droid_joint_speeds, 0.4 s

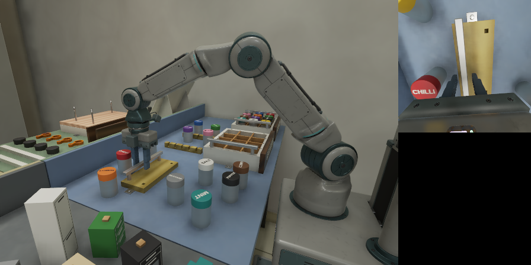R joints -31 38 -22 82 15 63 97, 617 166 46, 0 0 -100, -100 2 0, 34. Torso joints 366. Base. Camera 181 673 363, 38 -87 -30, -91 -41 2

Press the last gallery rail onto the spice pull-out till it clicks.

[0.01, 0.01, 0.01, -0.01, 0.01, 0.01, -0.01, 1.00, 0.000, 0.000, 0.000, 0.000]
